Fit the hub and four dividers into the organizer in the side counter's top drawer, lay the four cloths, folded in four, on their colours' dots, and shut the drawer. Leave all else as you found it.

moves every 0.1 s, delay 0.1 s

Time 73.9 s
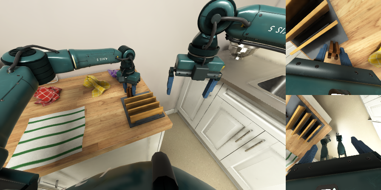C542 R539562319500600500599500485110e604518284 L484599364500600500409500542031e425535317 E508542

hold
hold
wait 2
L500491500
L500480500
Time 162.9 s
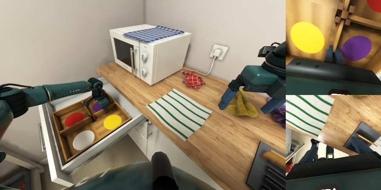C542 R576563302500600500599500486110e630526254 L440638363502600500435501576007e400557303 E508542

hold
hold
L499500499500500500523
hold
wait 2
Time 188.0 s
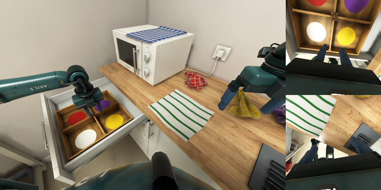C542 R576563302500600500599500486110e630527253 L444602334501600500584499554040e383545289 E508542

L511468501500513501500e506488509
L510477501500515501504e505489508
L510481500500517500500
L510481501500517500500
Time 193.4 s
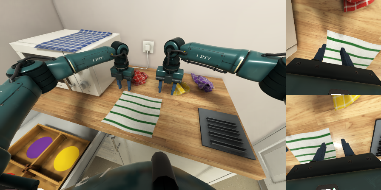C542 R530590353500600500596500470050e582534300 L477596370500600500595500470046e423544317 E508542

R479530520501502500500 L503519514500502500500
R488527513 L502517508
R496521505 L500513503
R500511501 L500507500
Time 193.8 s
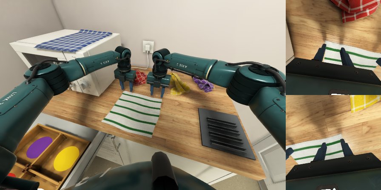C542 R521603361500600499595499468046e568541303 L478604376500600499595500467046e430547318 E508542

hold
R500500500 L500500500
hold
R501501500
R500503499 L501502500
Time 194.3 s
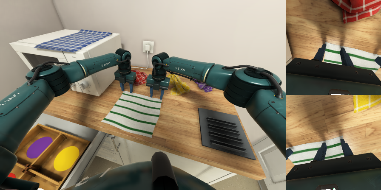C542 R521606361500600500595500468046e568543303 L478606376500600500595500468046e429548318 E508542

R500506498 L501505499
R499507498 L501507499
R500507499 L501507500
R500505499 L501506500
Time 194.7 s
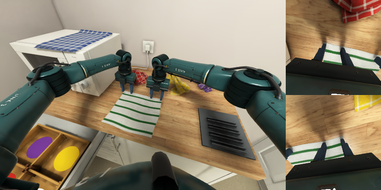C542 R521608361500600500595500468046e568544303 L478608376500600500595500468046e430549318 E508542

R500504500 L500505500
R500503500 L500504500
R500504500 L500505500
R500504500
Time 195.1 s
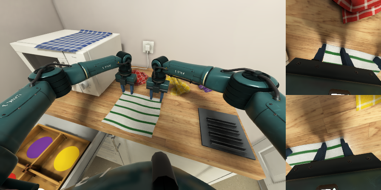C542 R521610361500600500595500468046e568545303 L479609376501600500595499468046e430549318 E508542

R500505500500500500495 L500504499500500501494
hold
R499504501499500500494 L500504500500500501490
L500504500
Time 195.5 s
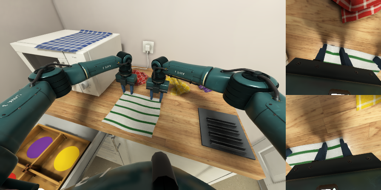C542 R521610361500600501595500468038e568545304 L479609376501600500595500467037e430549319 E508542

R498504501500500500494 L499505500499500501495
R498504501 L500505500
R499504501500500500495 L499504500500500501494
R498504501 L500504500
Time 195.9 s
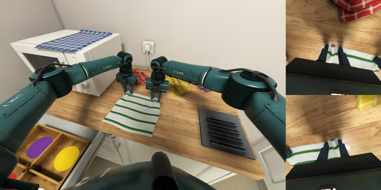C542 R520610361500600501595500468027e567545304 L480609376501600500594499467028e430549319 E508542

R498504500499500500494 L499505500500500501495
hold
R499504500499500500495 L499504500499499501494
R498504501 L500505500
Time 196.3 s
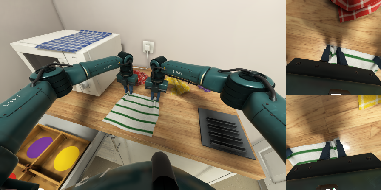C542 R520610361500600500595500468017e566545304 L480609376501600500594500467018e431549319 E508542

R498504501500500500494 L500504500500500501494
hold
R499504501500500500494 L499505500500500501494
R499504501499500500494 L500505500499500500494
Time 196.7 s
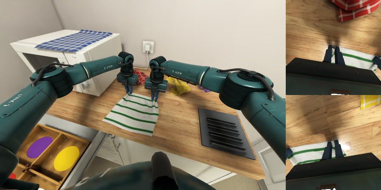C542 R519610361500600501595500468008e565545304 L481609375500600500595500467008e431549319 E508542

R499504501 L499504500
hold
R500504500500500500500 L499505500500500501500
hold
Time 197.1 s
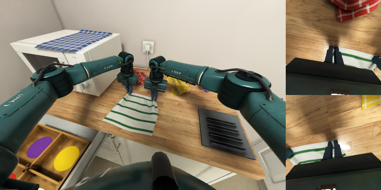C542 R518610362500600500595500468007e565545304 L481609375501600500595499467006e431549319 E508542

hold
R499496497500500500500 L498497497500500500500
R499489494501500499500 L497490494501500500500
R498483492503500499500 L497484492503500500500
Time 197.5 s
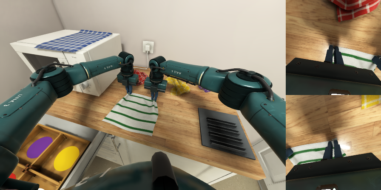C542 R518608360500600501595500468007e567543303 L481608374501600500594500467006e429548318 E508542

R497482490503500499500 L497481491504500499500
R497482489503500499500 L496482490504500499500
R496483488503500499500 L496483489503500498500
R496484487504500499500 L496485487503500498500
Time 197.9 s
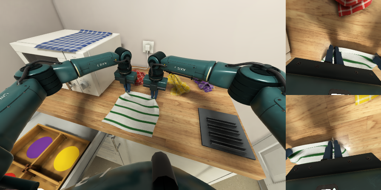C542 R517602357502600505595500468007e570540303 L480601371501600505594500467006e423546317 E508542

R496486486504500498500 L496485486504500499500
R496487486505500498500 L496486485505500499500
R495488484505500498500 L495487485505500498500
R495488483505500498500 L494488484505500498500
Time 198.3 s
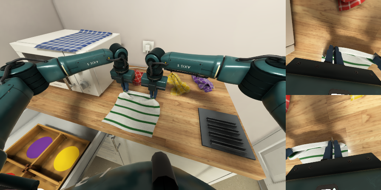C542 R515596351504599511595500468007e574535302 L478595365503599512595500467006e415543314 E508542

R495490483505501498500 L495490483505500498500
R495492483505500498500 L495491482505500498500
R494493482505500498500 L494493482506500498500
R494494481506500498500 L494494482506500498500
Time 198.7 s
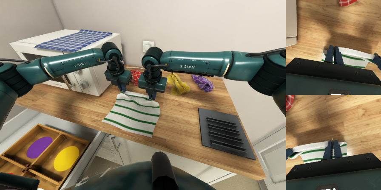C542 R513591344507598520595500468007e576530301 L476590358507598519595500467006e406542310 E508542

R494496481506500498500 L494496481505500498500
R495498481505500498500 L494498481505500498500
R494500482505500498500 L494500481506500498500
R494501481506500498500 L494501482506500498500
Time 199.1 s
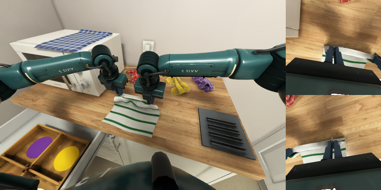C542 R510589335510595529595500468007e576527301 L472588349510595529595500468006e396542303 E508542

R494503481506500498500 L494502482506500498500
R494504482506500498500 L494504482505500498500
R495506483505500498500 L495506482505500498500
R495507484505500498500 L495508483505500498500
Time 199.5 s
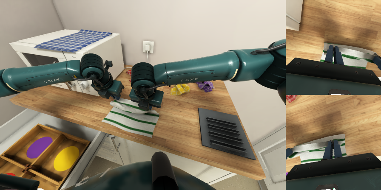C542 R508590328512592536595500468007e574525301 L470589342512592536595500468006e392543299 E508542

R495509484505500498500 L495509484505500498500
R495511485505500498500 L495511485504500498500
R496512486504500498500 L496511486504500499500
R496513487504500498500 L496513486504500499500
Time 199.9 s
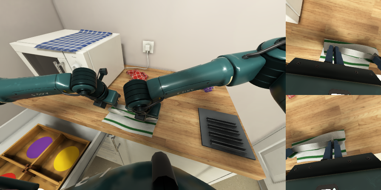C542 R505594321515589543595500468007e570526302 L468593335515589543595500468006e387545294 E508542

R496513487504500499500 L496513487504500499500
R496514488503500499500 L496515489504500499500
R497515490503500499500 L497515490503500499500
R498516492503500499500 L497516492502500499500
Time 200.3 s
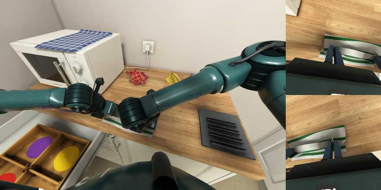C542 R504599316517586548595500468007e564528303 L466599330516586548595500468006e383548289 E508542

R498516493 L498515493502500499500
R498510496501500500500 L499509495
hold
hold
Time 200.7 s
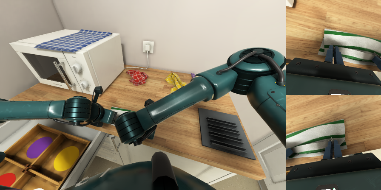C542 R503605313517584551595500468007e560531303 L465604327517584551595500468006e382551286 E508542

hold
R502496503 L501497504
R503492507 L502493508
R504488511499500500500 L504489511499500500500
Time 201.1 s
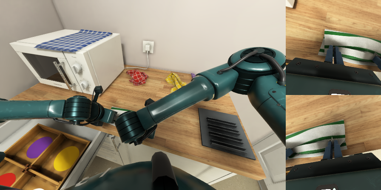C542 R503604314517584551595500468007e561531303 L466604328517584551595500468006e382551287 E508542

R504486513498500500500 L505486513
R505485514 L505485515499500501500
R505485515499501501500 L505485514499500501500e508490511
R505485515498501501500 L505484514499500501500
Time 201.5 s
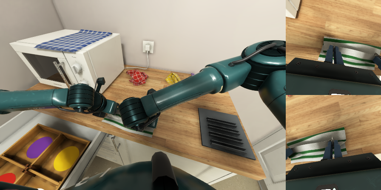C542 R505598319517585549595500468007e565527303 L468598333517585549595500468006e384549290 E508542

R505485514 L505485515499500501500
R505486515499500500500 L505487515498500500500
R505489517499500500500 L505489517498500500500
R506492518 L506492518
